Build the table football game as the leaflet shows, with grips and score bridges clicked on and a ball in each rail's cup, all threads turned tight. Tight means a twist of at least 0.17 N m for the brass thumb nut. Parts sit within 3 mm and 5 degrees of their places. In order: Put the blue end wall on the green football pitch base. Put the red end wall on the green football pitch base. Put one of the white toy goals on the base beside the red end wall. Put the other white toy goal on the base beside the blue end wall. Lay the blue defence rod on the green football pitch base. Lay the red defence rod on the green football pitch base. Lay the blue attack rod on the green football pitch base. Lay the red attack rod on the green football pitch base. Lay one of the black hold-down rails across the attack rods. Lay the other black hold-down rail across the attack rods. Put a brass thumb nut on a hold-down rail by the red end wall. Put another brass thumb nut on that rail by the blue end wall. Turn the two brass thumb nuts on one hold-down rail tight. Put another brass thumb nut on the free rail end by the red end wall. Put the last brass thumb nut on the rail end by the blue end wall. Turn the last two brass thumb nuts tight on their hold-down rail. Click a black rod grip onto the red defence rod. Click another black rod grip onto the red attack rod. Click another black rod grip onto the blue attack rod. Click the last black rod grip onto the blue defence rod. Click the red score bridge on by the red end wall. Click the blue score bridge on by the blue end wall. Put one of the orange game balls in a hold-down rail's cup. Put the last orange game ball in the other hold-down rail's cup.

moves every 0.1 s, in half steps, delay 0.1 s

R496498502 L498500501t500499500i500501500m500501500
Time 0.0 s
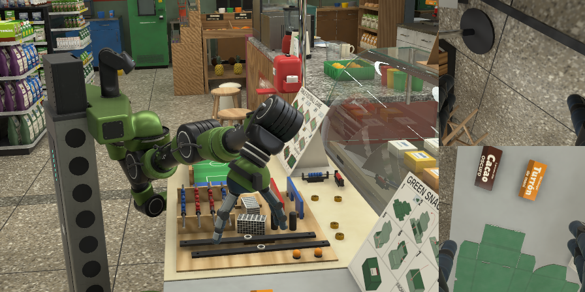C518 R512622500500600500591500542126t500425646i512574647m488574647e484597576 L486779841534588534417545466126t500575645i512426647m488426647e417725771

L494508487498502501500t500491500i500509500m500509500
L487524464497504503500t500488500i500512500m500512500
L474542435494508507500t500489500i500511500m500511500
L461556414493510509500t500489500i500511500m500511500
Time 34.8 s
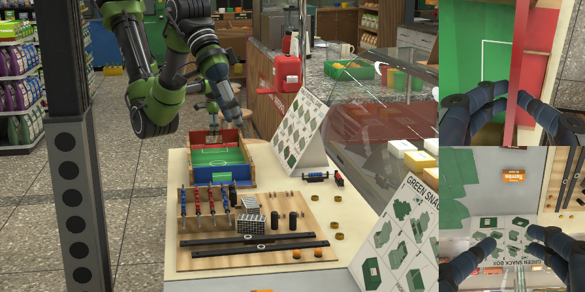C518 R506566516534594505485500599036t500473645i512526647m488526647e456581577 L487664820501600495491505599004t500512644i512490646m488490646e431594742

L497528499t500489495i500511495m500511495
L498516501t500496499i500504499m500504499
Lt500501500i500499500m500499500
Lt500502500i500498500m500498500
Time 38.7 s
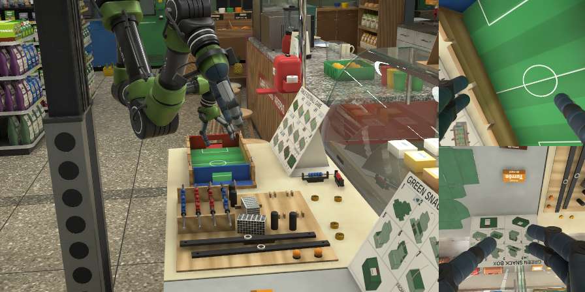C518 R506566516534594505485500599036t500473645i512526647m488526647e456581577 L494655762534593486415537537099t500559645i512442647m488443647e413595727

L511500408496454495500
L511500408496454495500
L512500408498454496500
L512500406498454496500
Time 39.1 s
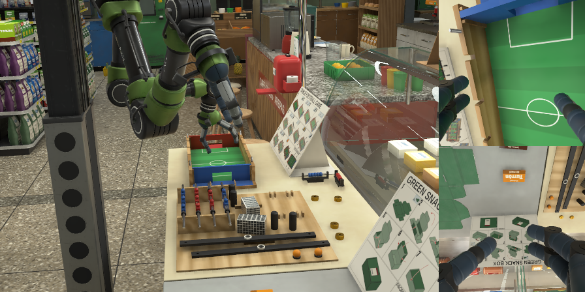C518 R506566515534594505485500599036t500473645i512526647m488526647e456581577 L497655746540592496409540510099t500559645i512442647m488443647e407595727

L513502403497454497500
L512502401496452500500
L515504398496448502500
L517504393496446502500
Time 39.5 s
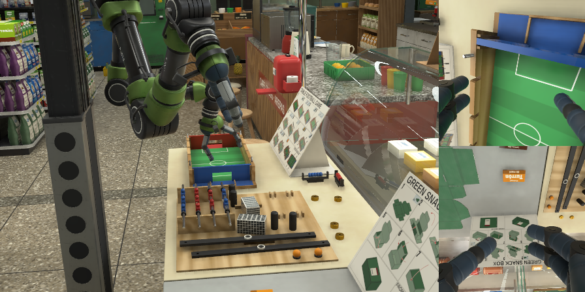C518 R506566516534594505485500599036t500473645i512526647m488526647e456581577 L499655728540591508410540483099t500559645i512442647m488443647e406595730

L520504385496442502500
L522504379493440505500
L524504374492436506500
L526506369490434507500
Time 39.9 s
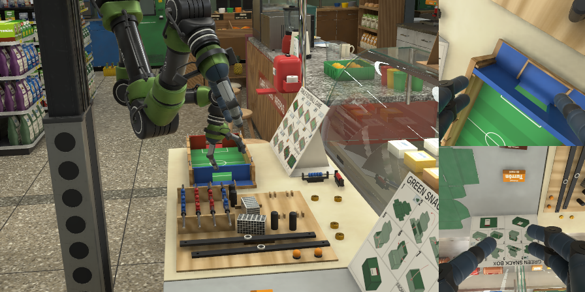C518 R506566516534594505485500599036t500473645i512526647m488526647e456581577 L503656708532592521421538451099t500559645i512442647m488443647e415596732

L527508366487430510500
L530508363483428512500
L533508364481426511500
L535510363476426510500
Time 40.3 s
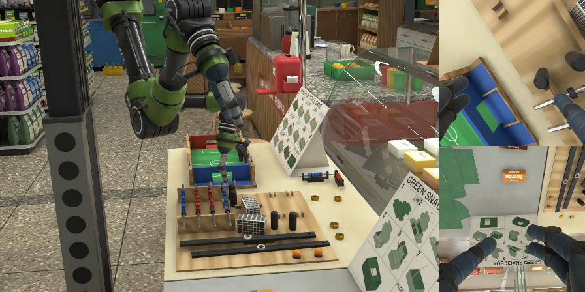C518 R506566515534594505485500599036t500473645i512526647m488526647e456581577 L508658684516595525448530420099t500559645i512442647m488443647e430595726

L536514367471424508500
L536516376467426505500
L533518394467434504500
L530520417470444502500
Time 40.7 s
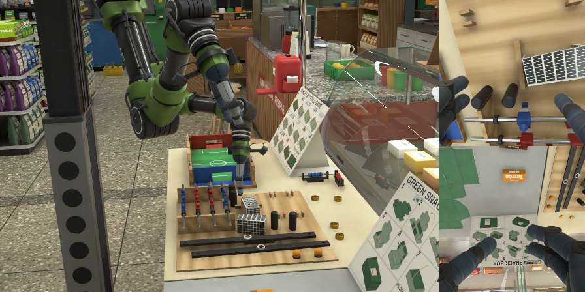C518 R506566515534594505485500599036t500473645i512526647m488526647e456581577 L514661661501599514489514402099t500559645i512442647m488443647e442592717

L523522442476458500500
L516522462483470496500
L509516481489482496500
hold
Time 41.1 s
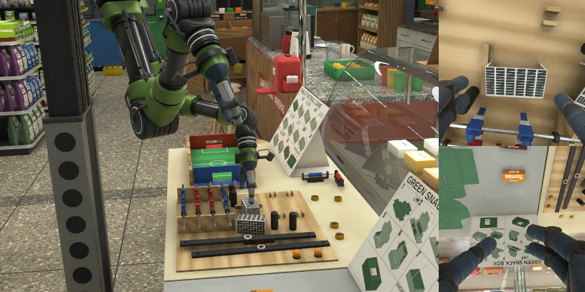C518 R506566516534594505485500599036t500473645i512526647m488526647e456581577 L518665650499600501513501401099t500559645i512442647m488443647e445591714

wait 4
L499498503
hold
hold
L499510503
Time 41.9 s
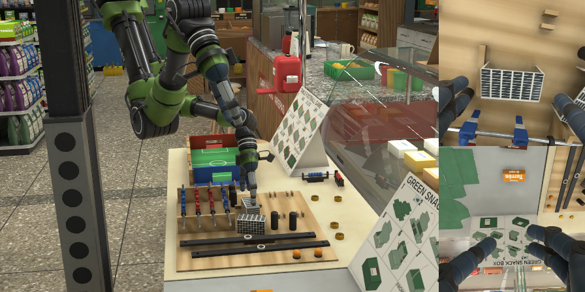C518 R506566515534594505485500599036t500473645i512526647m488526647e456581577 L518666650500600500515500401099t500559645i512442647m488443647e445591714

L497522503500498500500
L497534503
L496538502t500495500i500503499m500503499
L498534501t500494500i500504499m500504499
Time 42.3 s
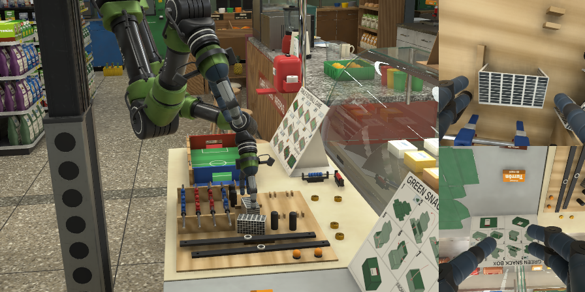C518 R506566516534594505485500599036t500473645i512526647m488526647e456581577 L518670650500600500516500401099t500559645i512442647m488443647e446591714

L498524501t500494500i500504500m500505500
L499512503t500494500i500506500m500506500
Lt500494500i500506500m500506500
Lt500494500i500505500m500506500
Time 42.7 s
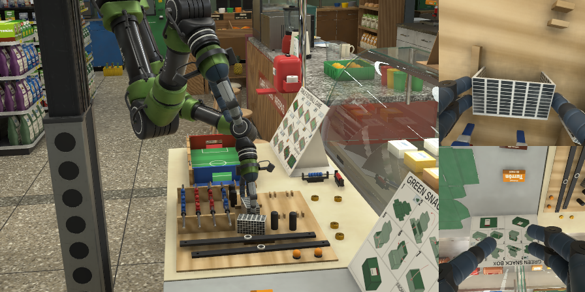C518 R506566515534594505485500599036t500473645i512526647m488526647e456581577 L518675650500600500516500401085t500551645i512448646m488449646e447590713

Lt500494500i500505500m500506500
Lt500499500i500501500m500501500
Lt500493500i500505500m500506500
Lt500486499i500510500m500511500
Lt500481499i500514500m500515500
L498488501i500514500
L496478502t500481499i500516500m500516500
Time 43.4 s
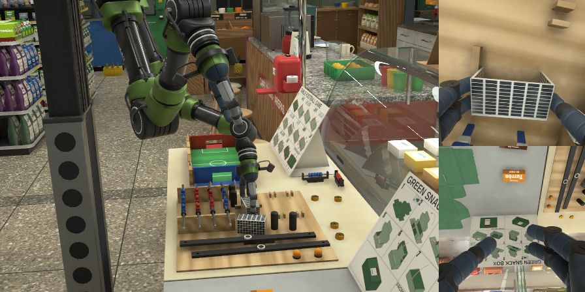C518 R506566515534594505485500599036t500473645i512526647m488526647e456581577 L518675650500600500516500401078t500547645i512451646m488452646e447590713

L498468505501502497500
L498466512505504496500m500517499
L500466520506506493500
L498468527508508492500
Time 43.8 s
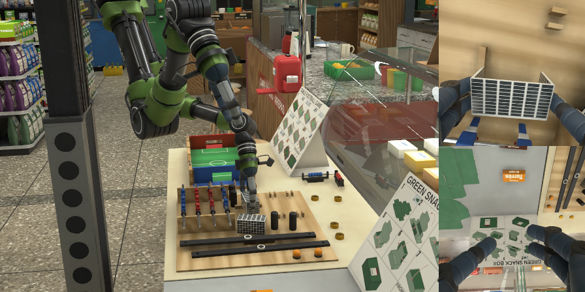C518 R506566516534594505485500599036t500473645i512526647m488526647e456581577 L518669651501600501515501401078t500547645i512452647m488452646e445591714

L499470533509510492500
L499472538511512491500
L497474543511512491500
L498472546511512491500
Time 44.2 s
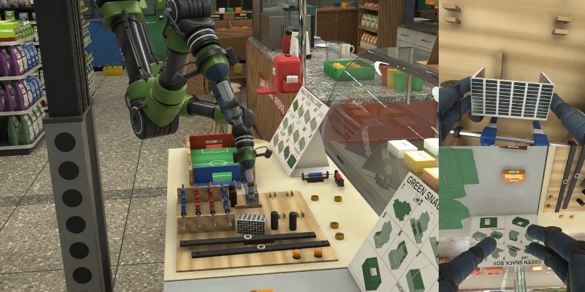C518 R506566516534594505485500599036t500473645i512526647m488526647e456581577 L518664657507600507509506401078t500547645i512452647m488452646e442592717

L496474552511512491500
L497474554513514490500
L494476557513516490500
L496474561515516489500
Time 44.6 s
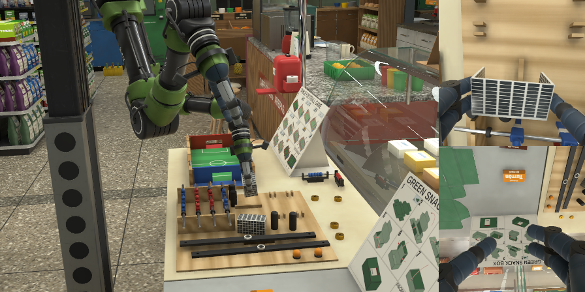C518 R506566516534594505485500599036t500473645i512526647m488526647e456581577 L518660666514598513501513401078t500547645i512452647m488452646e437594720

L494476566515518489500
L493476569515518489500
L492478571516520491500
L490480574516520491500
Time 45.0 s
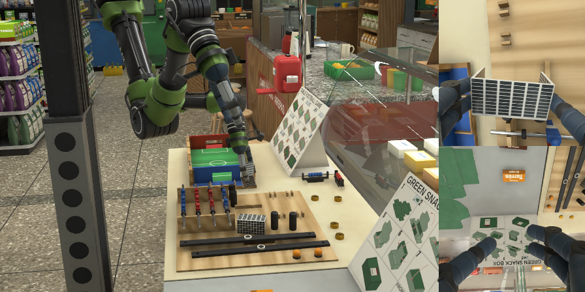C518 R506566515534594505485500599036t500473645i512526647m488526647e456581577 L517656678522596519491522403078t500547645i512452647m488452646e431595724

L492480577516522491500
L489480581517522493500
L489480585518522492500
L487480586518524492500
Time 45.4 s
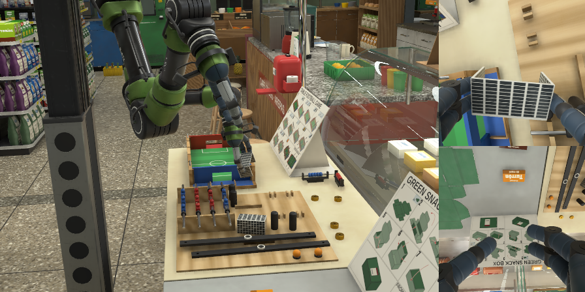C518 R506566516534594505485500599036t500473645i512526647m488526647e456581577 L516652691530592525479532407078t500547645i512452647m488452646e424596728

L487482591518524492500
L486482593519526494500
L486482598520526496500
L485484600520528496500
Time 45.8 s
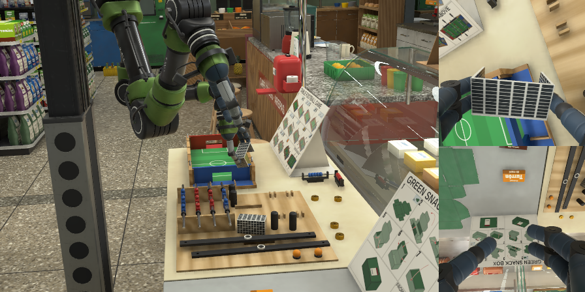C518 R506566516534594505485500599036t500473645i512526647m488526647e456581577 L514649708538587530467543416078t500547645i512452647m488452646e417596731

L482486604520528496500
L482486606519530498500
L481486608520530500500
L481486613520530500500
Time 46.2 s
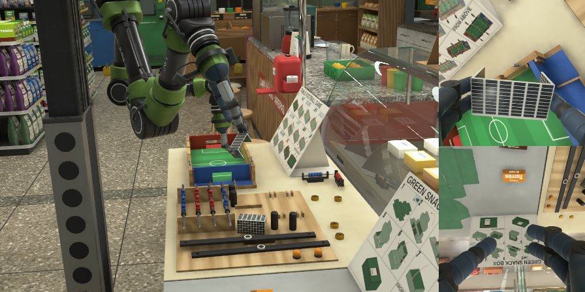C518 R506566516534594505485500599036t500473645i512526647m488526647e456581577 L511646726546583531453552429078t500547645i512452647m488452646e409595732

L478488616520530502500
L477490619519532505500
L476492621520532507500
L476492626518532507500
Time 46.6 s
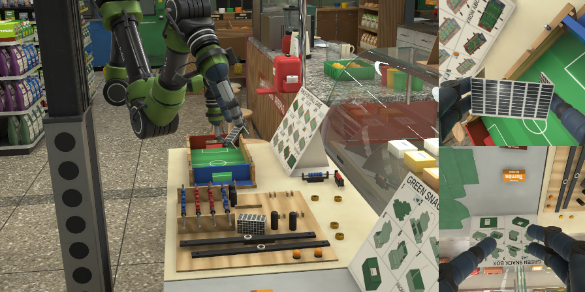C518 R506566516534594505485500599036t500473645i512526647m488526647e456581577 L508644747550581531440559446078t500547645i512452647m488452646e405594729

L476492630517532510500
L475494633517532514500
L474496636518532516500
L473498638517532519500
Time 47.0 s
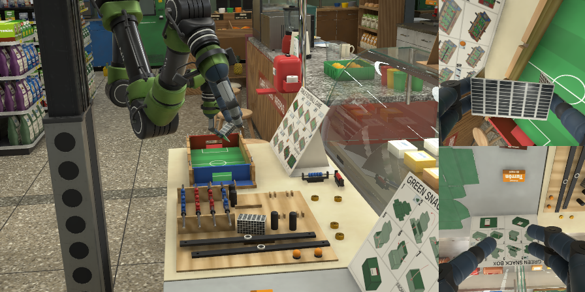C518 R506566515534594505485500599036t500473645i512526647m488526647e456581577 L503643769551581528427559466078t500547645i512452647m488452646e408595725

L470500642514532522500
L469502644512530528500
L468506647507528532500
L469510651504526535500
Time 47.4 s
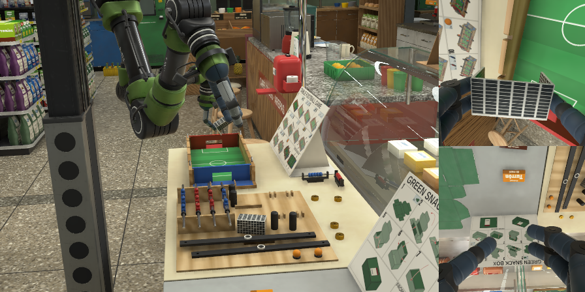C518 R506566515534594505485500599036t500473645i512526647m488526647e456581577 L497643794545586524414549486078t500547645i512452647m488452646e418596729

L468520653499522542500
L467530650492516547500
L468546632484508548500
L471560609479500546500
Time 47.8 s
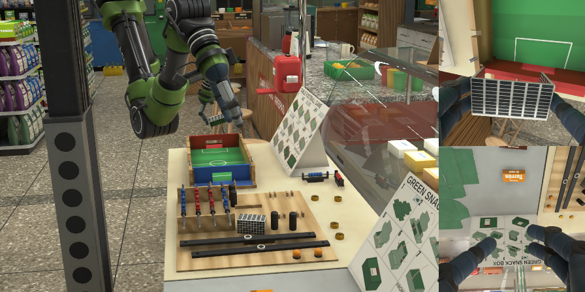C518 R506566516534594505485500599036t500473645i512526647m488526647e456581577 L491648820525595516403526497078t500547645i512452647m488452646e434594745

L478574570478496540500
L486582532480492530500
L492574501486494519500
L496560486493496509500
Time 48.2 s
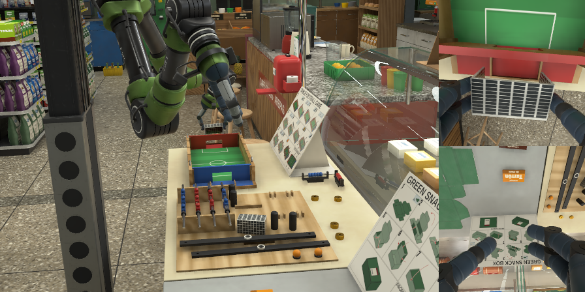C518 R506566516534594505485500599036t500473645i512526647m488526647e456581577 L487662831502600502400502493078t500547645i512452647m488452646e449584765

L498536486
L500518489
hold
hold
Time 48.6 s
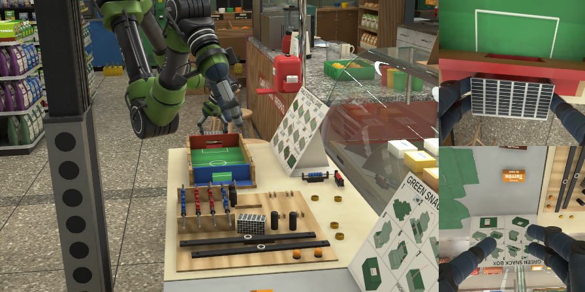C518 R506566516534594505485500599036t500473645i512526647m488526647e456581577 L486668829499600501400499492078t500547645i512452647m488452646e452582768

L498498501
hold
L497500499
L497504497497500499500
L498508494
L498508494497500497500
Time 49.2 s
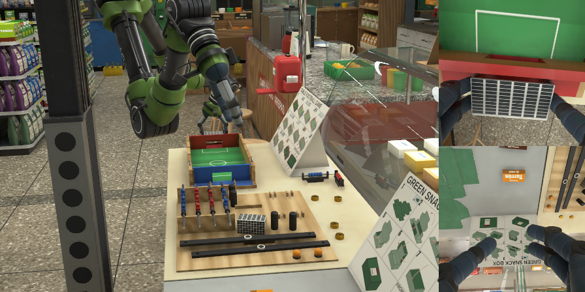C518 R506566516534594505485500599036t500473645i512526647m488526647e456581577 L486669828500600500400500492078t500547645i512452647m488452646e452582768

L497508497
L497510497
L497510499
L500510500
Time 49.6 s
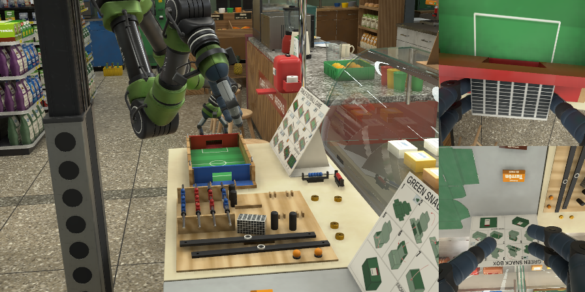C518 R506566516534594505485500599036t500473645i512526647m488526647e456581577 L486671828501600499400501492078t500547645i512452647m488452646e452581769

L498506501
hold
L497500499
hold
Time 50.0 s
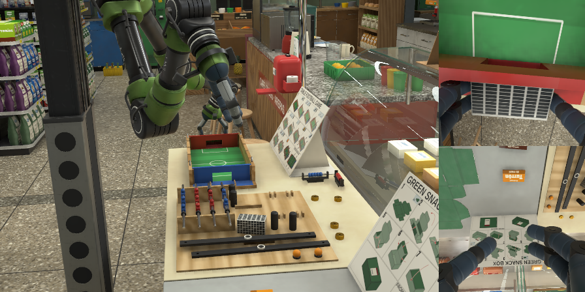C518 R506566516534594505485500599036t500473645i512526647m488526647e456581577 L486672828501600499400501492078t500547645i512452647m488452646e453581769

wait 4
L497500499
hold
hold
hold
Lt500488500i500510500m500510500
Lt500497500i500502500m500502500
Lt500501500i500499500m500499500
Lt500502500i500498500m500498500
Lt500503500i500497500m500497500
Lt500506500i500495500m500495500
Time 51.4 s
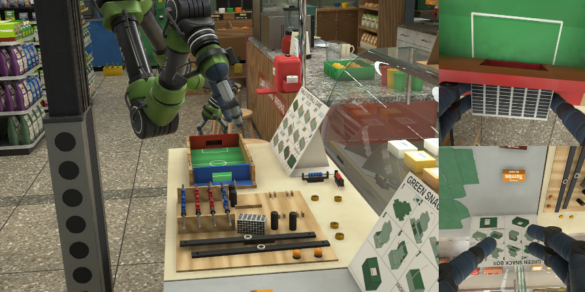C518 R506566516534594505485500599036t500473645i512526647m488526647e456581577 L486672827501600499400501492082t500550645i512450647m488450646e453581769

Lt500508500i500493500m500493500
Li500496500m500495500
Lt500503500i500498500m500498500
hold
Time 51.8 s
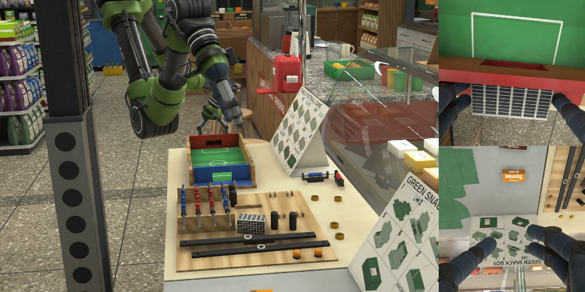C518 R506566516534594505485500599036t500473645i512526647m488526647e456581577 L486672827501600499400501492096t500557645i512444647m488444647e453581769

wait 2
L498488501
L498478501
L498468501
L497464499502500499500t500495500i500504500m500504500
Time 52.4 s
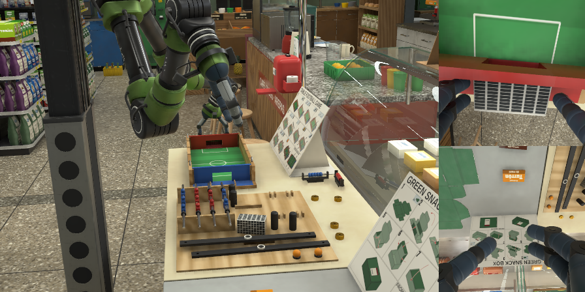C518 R506566516534594505485500599036t500473645i512526647m488526647e456581577 L486670828501600499400501492096t500558645i512444647m488444647e452582768

L497462497502500495500t500487500i500511500m500512500
L498464496503500492500t500487500i500511500m500512500
L501466493503500488500t500487500i500511500m500512500
L501468487504500485500t500495500i500511500m500510500
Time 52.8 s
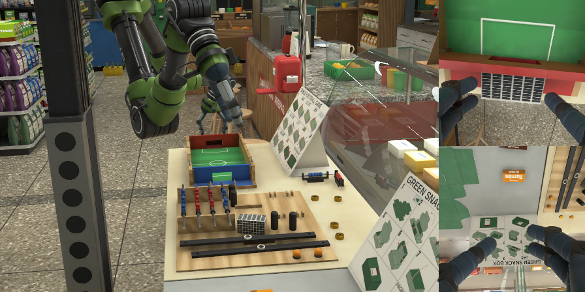C518 R506566516534594505485500599036t500473645i512526647m488526647e456581577 L486663827504600501400504492074t500546645i512454647m488454647e449584765

L500470476505500481500t500495500i500505500m500505500
L501472467507500480500t500496500i500505500m500504500
L503476455506500478500t500495500m500503500
L503480446506500478500t500498500m500502500
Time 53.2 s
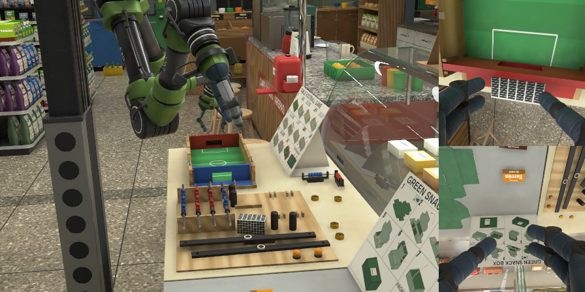C518 R506566516534594505485500599036t500473645i512526647m488526647e456581577 L487658823515599504402516492060t500539645i512461647m488462647e442589757

L502484440507498480500t500494499i500505499m500505499
L504486437505496482500t500501500i500501500m500501500
L504490433504494483500m500499500
L505492430503494486500i500498500
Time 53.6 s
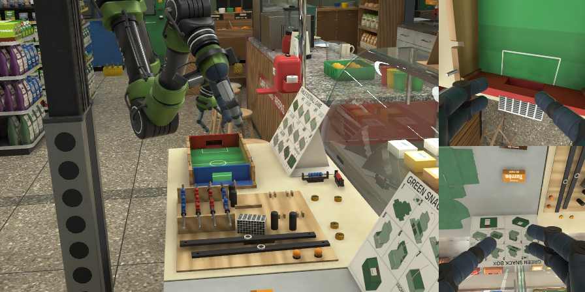C518 R506566516534594505485500599036t500473645i512526647m488526647e456581577 L489655812527596509404528492054t500536645i512464646m488465646e434593746

L504496429503492486500t500501500
L504496424503492488500
L505498421502490488500
L506498417502490490500
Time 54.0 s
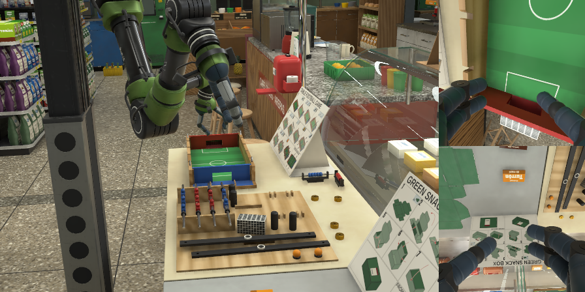C518 R506566516534594505485500599036t500473645i512526647m488526647e456581577 L490654799534593513407535488058t500538645i512463646m488463646e426595736

L505498415501490491500
L506498413501490493500
L507500410501488493500
L506502408501486493500
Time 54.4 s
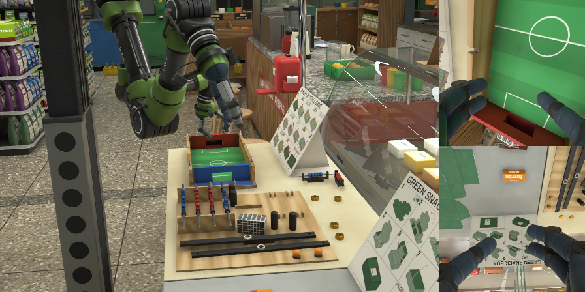C518 R506566516534594505485500599036t500473645i512526647m488526647e456581577 L492654783537591517410540482058t500538645i512463646m488463646e417596728

L506502404499486494500
L507500401498486496500
L508500398498486496500
L509500396498484496500
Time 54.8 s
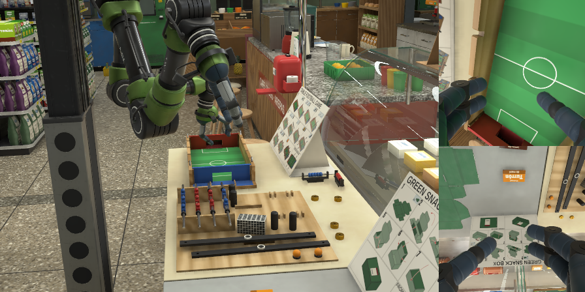C518 R506566515534594505485500599036t500473645i512526647m488526647e456581577 L494654766538590521413543474058t500538645i512463646m488463646e409595725

L510502391497482499500
L511502389497482499500
L512502386496482500500
L513500383496480500500
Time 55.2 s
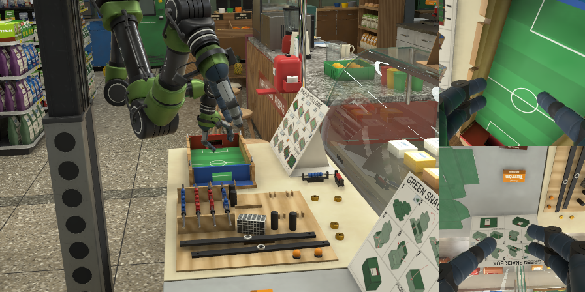C518 R506566515534594505485500599036t500473645i512526647m488526647e456581577 L496654746536590525417544465058t500538645i512463646m488463646e405594728

L514500381496478502500
L515500378494478502500
L515500374493478503500
L518498370493476503500
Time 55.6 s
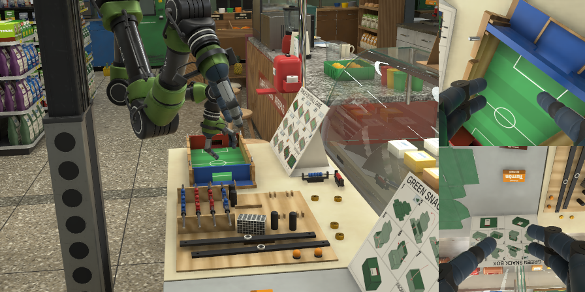C518 R506566515534594505485500599036t500473645i512526647m488526647e456581577 L499654724532590529422542453058t500538645i512463646m488463646e409595732

L517498368491476504500
L518496366491474504500
L521496362489472505500
L522494360489472505500
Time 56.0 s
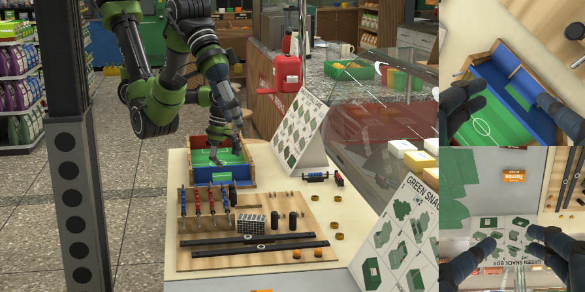C518 R506566516534594505485500599036t500473645i512526647m488526647e456581577 L502654700525592530430539440058t500538645i512463646m488463646e420596730

L523492357487470506500
L524490354485470506500
L527490351485468506500
L528488348483468505500
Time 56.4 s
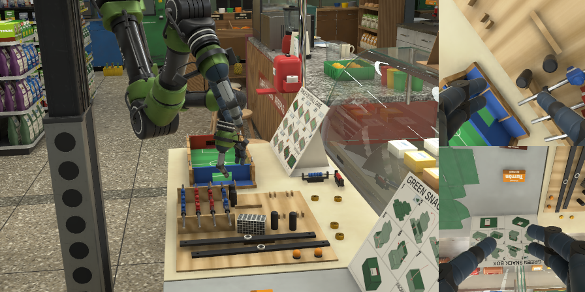C518 R506566515534594505485500599036t500473645i512526647m488526647e456581577 L506653675516595528441532426058t500538645i512463646m488463646e434594722

L529484346483466505500
L532482347480464504500
L533480350480464504500
L533478359480466504500
